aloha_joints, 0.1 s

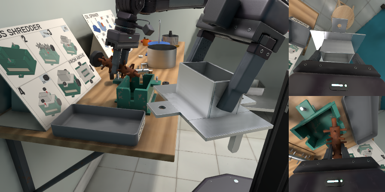R joints 8 7 -7 85 -32 -78 87, 520 -182 134, 21 0 -98, 72 68 15, 25. L joints -13 4 6 119 -36 -82 39, 448 233 233, 39 3 -92, -9 100 0, 86. Torso joints 946. Base. Camera 602 479 351, -23 -87 -43, -97 25 1
[-0.224, 0.073, 0.102, 2.080, -0.634, -1.428, 0.675, 0.78, 0.135, 0.119, -0.123, 1.483, -0.560, -1.361, 1.513, 0.23, 0.946, 0.000, 0.000, 0.000]

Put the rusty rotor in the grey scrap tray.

[-0.226, 0.072, 0.103, 2.084, -0.635, -1.429, 0.674, 0.67, 0.163, 0.149, -0.147, 1.454, -0.613, -1.313, 1.417, 0.13, 0.946, 0.000, 0.000, 0.000]
